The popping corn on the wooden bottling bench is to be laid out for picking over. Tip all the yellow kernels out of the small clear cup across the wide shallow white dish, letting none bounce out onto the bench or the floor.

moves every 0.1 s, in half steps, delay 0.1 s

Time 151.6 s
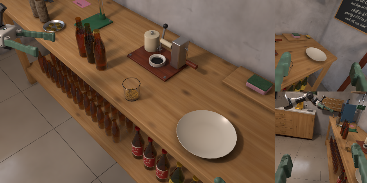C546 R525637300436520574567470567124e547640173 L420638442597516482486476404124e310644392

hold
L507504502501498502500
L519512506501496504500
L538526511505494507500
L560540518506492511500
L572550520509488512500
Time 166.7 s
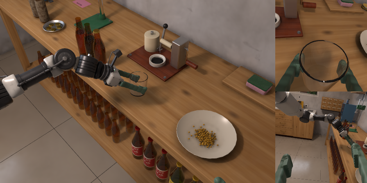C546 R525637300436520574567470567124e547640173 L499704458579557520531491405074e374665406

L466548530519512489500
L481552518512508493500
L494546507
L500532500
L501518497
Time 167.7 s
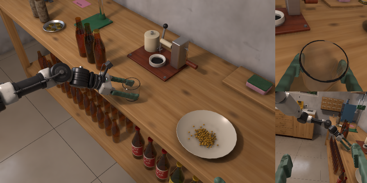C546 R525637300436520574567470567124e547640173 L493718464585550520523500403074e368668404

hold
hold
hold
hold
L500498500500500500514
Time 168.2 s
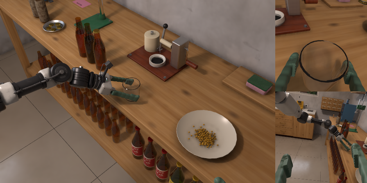C546 R525637300436520574567470567124e547640173 L493718464585550520523500403092e368668404

L493488498
L482474496
L467452493
L455430489
L448420487e438476506
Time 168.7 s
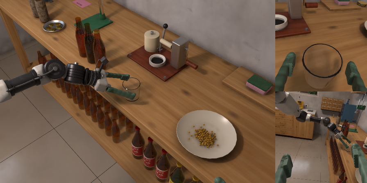C546 R525637300435520574567470567124e547640173 L488710463584550520523501403106e362667404

L449414489498500501518
L453414489
L455418489
L465434492
L477456496
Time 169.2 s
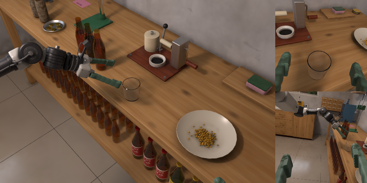C546 R525637300435520574567470567124e547640173 L475687459584550521524500403124e346657407

L490480497
hold
hold
hold
L500500500
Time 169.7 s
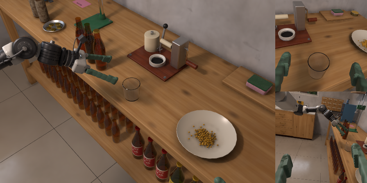C546 R525637300435520574567470567124e547640173 L473683459584550520523500403124e342654408

hold
hold
hold
hold
hold
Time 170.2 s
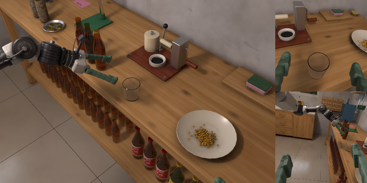C546 R525637300436520574567470567124e547640173 L473683459584550520523500403124e342654408

hold
hold
hold
hold
hold
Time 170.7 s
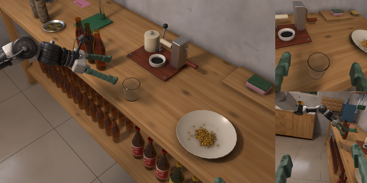C546 R525637300436520574567470567124e547640173 L473683459584550520523500403124e342654408

hold
hold
hold
hold
hold
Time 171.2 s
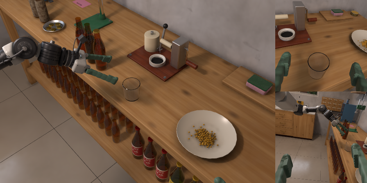C546 R525637300436520574567470567124e547640173 L473683459584550520523500403124e342654408

done
